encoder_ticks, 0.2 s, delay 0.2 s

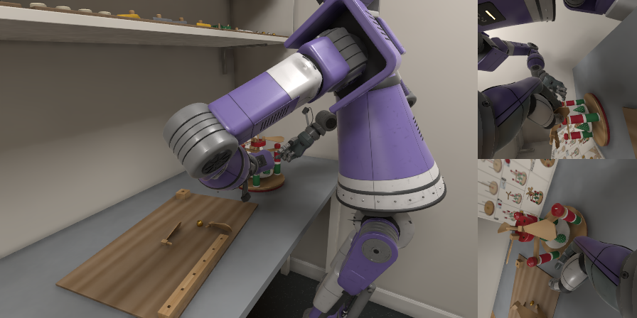R joints -25 59 -7 137 30 -32 142, 298 -151 158, 41 89 -21, 44 -40 -81, 11, tips 15 28 124, 15 65 125, 6 43 74, -10 40 66. L joints 64 62 -103 122 17 16 -37, 299 22 163, 65 -63 -43, 60 77 -22, 0, tips 15 -39 124, 23 -53 125, 6 -52 125, -10 -43 56. Torso joints 521. Base. Camera -139 780 501, 53 -78 -33, -84 -55 -4
1759,2717,1964,3612,2391,1684,3666,11,15,28,124,15,65,125,6,43,74,-10,40,66,2771,2755,878,3439,2240,2229,1622,0,15,-39,124,23,-53,125,6,-52,125,-10,-43,56,521,0,0,2048

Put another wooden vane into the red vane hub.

1880,2581,1822,3556,2428,1756,3657,11,15,28,124,14,65,125,6,43,74,-10,40,66,2771,2754,878,3438,2240,2231,1622,0,15,-48,121,22,-48,123,6,-47,122,-10,-43,56,521,0,0,2048
